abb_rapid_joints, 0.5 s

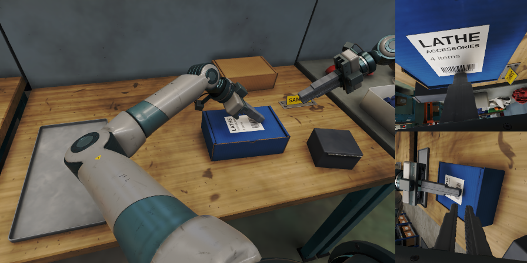R joints 66 48 -59 93 118 -68 -145, 639 -148 171, 0 82 -57, 0 -57 -82, 13. L joints 65 32 -67 93 100 -59 -41, 639 -17 96, 0 -77 -64, 100 0 0, 0. Torso joints 625. Base. Camera 71 323 612, 71 -17 -69, -18 -98 5
T_ROB_R: MoveAbsJ [66.0,48.1,-58.6,92.7,118.2,-68.5,-145.1], vmax, fine, tool0;
T_ROB_R: g_MoveTo 13.0;
T_ROB_L: MoveAbsJ [65.4,31.8,-66.6,93.4,100.1,-59.3,-40.6], vmax, fine, tool0;
T_ROB_L: g_MoveTo 0.0;
Set_torso [625.4];
Set_base [0.0,0.0,0.0];

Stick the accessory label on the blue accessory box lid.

T_ROB_R: MoveAbsJ [66.2,47.9,-58.6,92.7,118.1,-68.5,-144.9], vmax, fine, tool0;
T_ROB_L: MoveAbsJ [65.4,31.5,-66.9,93.2,99.5,-59.2,-40.2], vmax, fine, tool0;
Set_base [-0.3,0.0,0.0];
